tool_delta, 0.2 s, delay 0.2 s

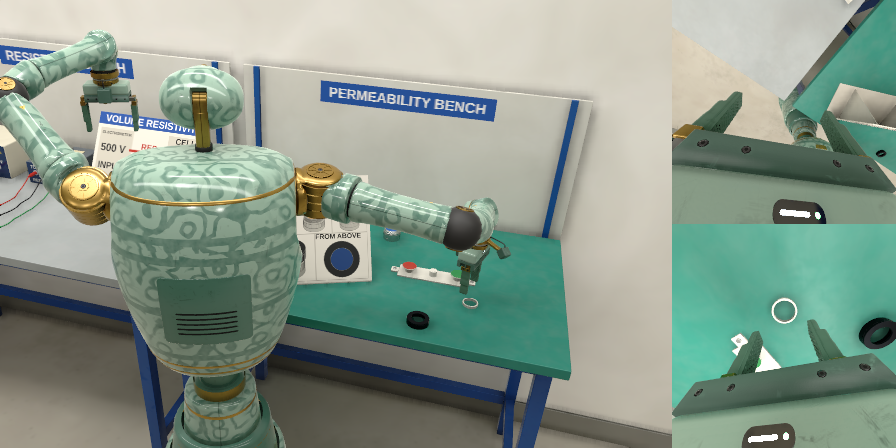R 388 913 1359, 0 100 -1, -55 -1 -83, 64. L -583 578 1567, 0 100 0, 99 0 12, 110. Base. Camera 976, 2 48 88, 100 -3 0

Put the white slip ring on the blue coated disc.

R511505527500500501500 L501500499 B500500500
